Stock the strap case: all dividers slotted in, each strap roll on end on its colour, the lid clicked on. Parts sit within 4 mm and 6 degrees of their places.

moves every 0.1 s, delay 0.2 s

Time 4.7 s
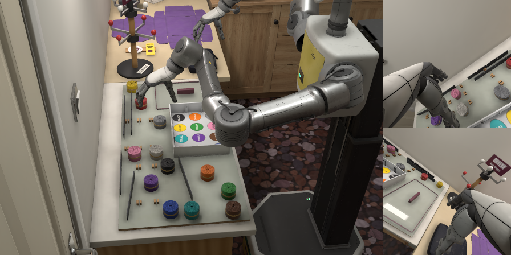C539 R521754729500600500401500490104t509490633i525612635m507613635r489613631e615652746 L470747595500600500599500511104t509510633i525388635m506387635r489387631e532716517

Re493498504 L502500501e500497502
Re491494504 Le501496501
Re488491504 Le501495501
Re487490505 Le502493501
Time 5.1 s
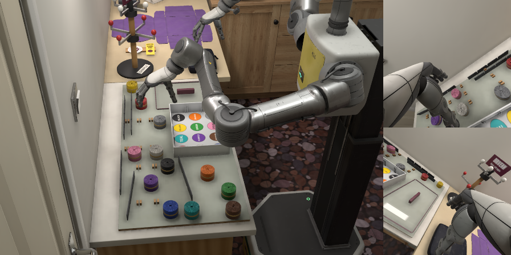C539 R521755729500600500401500490104t509490633i525612635m507613635r489613631e614652746 L470747595500600500599500511104t509510633i525388635m506387635r489387631e532715517

Re486490506 Le502492501
Re486490505 L501499499e502492501
Re487491504 Le502493501
Re489493504 Le501494501
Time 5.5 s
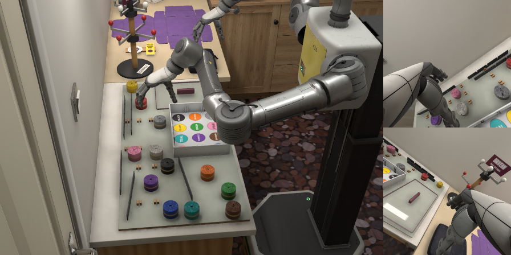C539 R521754729500600500401500489104t509490633i525612635m507613635r489613631e609647748 L470747595500600500599500511104t509510633i525388635m506387635r489387631e533712517

Re492495503 Le501496501
R502498499
hold
hold
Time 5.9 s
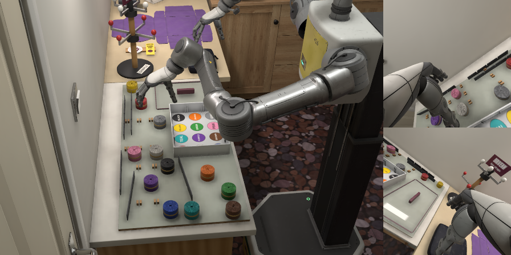C539 R521755729500600500401500490104t509490633i525612635m507613635r489613631e605643749 L470747595500600500599500511104t509510633i525388635m506387635r489387631e533709517

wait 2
Rr500498500
Rr499474500
Ri501500500r499442481
Rr500437454
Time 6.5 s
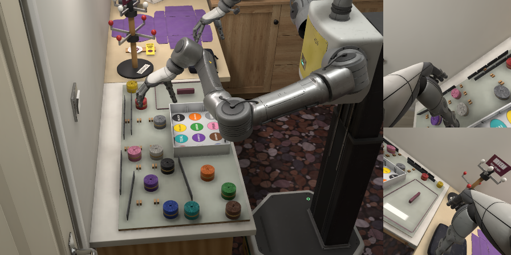C539 R521754729500600500401500489104t509490633i525612635m507613635r489611631e605643749 L470747595500600500599500511104t509510633i525388635m506387635r489387631e533709516

Rr501462446
Rr502488464
hold
Rr501500493
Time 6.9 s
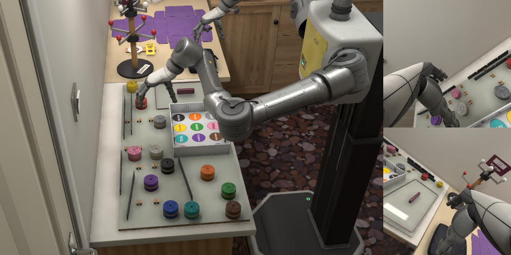C539 R521754729500600500401500490104t509490633i526612635m507613635r488544582e605643749 L470747595500600500599500511104t509510633i525388635m506387635r489387631e533709516

hold
hold
hold
hold
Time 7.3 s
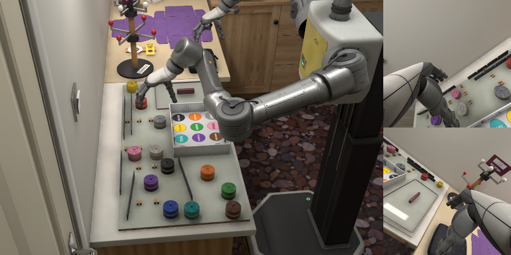C539 R521754729500600500401500490104t509490633i526612635m507613635r490544571e605643749 L470747595500600500599500511104t509510633i525388635m506387635r489387631e533709516

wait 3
Re505504504
Rt500503501i500499500m500499500e497500500 Lt500499500i500501500m500501500r500501500
R495500493500500501500t501506501i500495501m500496500e488499500 L499502491t501496501i500504501m500504500r500504500
R486503484t501509500i500492500m500492500e492515508 L496507481500501500500t501493500i500507500m500508500r500508500
R475507472500500502500t502510500i500491500m500490500e485528514 L492513468t501491500i500509500m500510500r500510500e509506478
R467511466501501502500t502510500i500490500m500490500e481547523 L489517460500502500500t502490500i500510500m500510500r500510500
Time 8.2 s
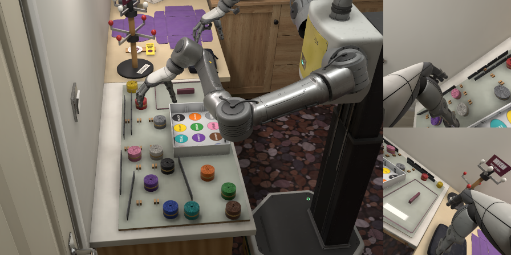C539 R520754728500600500401500489102t509493634i526610635m507611635r490544571e604642749 L470747594500600500599500511103t509508633i525389635m506389635r489388631e534709516

R464516464503502501500t502510500i500490500m500490500e484582537 L487517454500502501500t502490500i500510500m500510500r500510500
R467522461502502501500t502510500i500489500m500489500e490619538 L487524453500502500500t502490500i500510500m500511500r500511500
R465514458500499503500t502510500i500490500m500489500 L487520454500502500500t500498500i500501500m500501500r500506500
R463511458500499504500t502510500i500490500m500489500 L487520453501502500500t501488500i500505500m500503500r500505500
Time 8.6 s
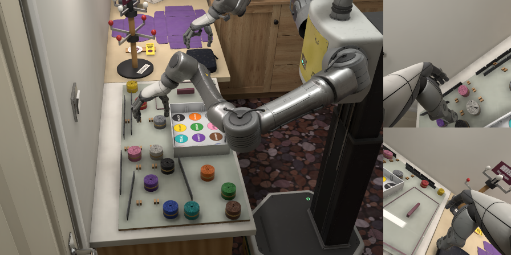C539 R507758716496600499401496490076t511506634i526597636m506599635r490544571e598660756 L465754578500600499600500508078t511496634i525402636m506402635r489401631e539712505

R460510455500499504500t502510500i500490500m500489500 L487521451501502501500t500499500i500502500m500502500r500501500
R460509454501500504500t501509500i500489500m500489500 L487521450500502501500t501497500i500504500m500505500r500502500
R460510455500500504500t501509500i500489500m500489500 L487521450500502500500t500494500i500504500m500502500e513502484
R461510458500500504500t501509500i500489500m500489500 L487520453500503500500t501480498i499510499m500505499e511501487
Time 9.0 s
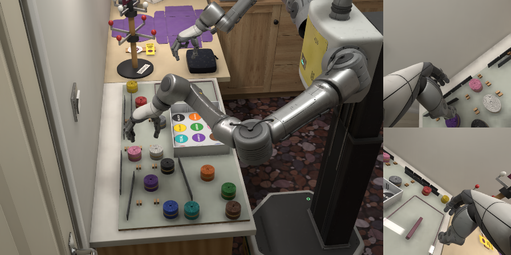C539 R492764700493600499401493490050t513518634i526584636m506584635r490544571e588700760 L459763560500600500600500505062t513487634i525409636m506407635r489409631e546715495

R461510459500500504500t501509500i500494500m500495500 L488521454t500499500i500501500m500501500r500501500e510502489
R461510459500500505500t500502500i500495500m500495500 L488523456500502501500t499507500
R461510458500500505500t500503500m500497500 L489527460
R461511458500500504500t500502499i500497499m500498499 L491531467500501501500
